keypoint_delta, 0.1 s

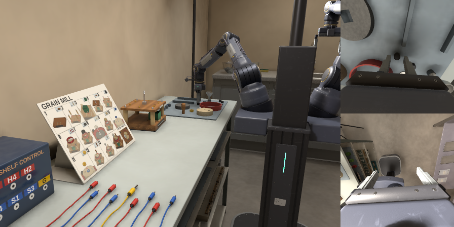R 879 75 1611, 0 100 0, 94 0 -35, 110. L 199 434 1921, 0 100 0, 26 0 97, 36. Base. Camera 474, 0 27 96, 100 0 0

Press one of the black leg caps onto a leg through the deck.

R500500500500500500500500500 L500512500 B500500500
